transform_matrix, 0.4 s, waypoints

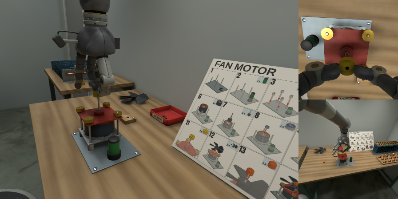R 448 -408 959, 0 4 -100, 13 99 4, 20, tips 0 -24 158, 30 100 175, 0 19 161, -30 95 176. Camera 223 -852 1111, 66 67 -33, 73 -69 5
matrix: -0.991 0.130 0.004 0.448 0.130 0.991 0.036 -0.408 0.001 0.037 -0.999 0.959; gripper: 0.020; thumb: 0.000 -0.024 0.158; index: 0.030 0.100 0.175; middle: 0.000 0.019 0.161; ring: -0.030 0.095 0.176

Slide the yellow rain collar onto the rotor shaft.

matrix: -0.992 0.124 0.007 0.448 0.125 0.992 0.031 -0.408 -0.003 0.032 -0.999 0.953; gripper: 0.005; thumb: 0.000 -0.020 0.156; index: 0.030 0.099 0.175; middle: 0.000 0.012 0.157
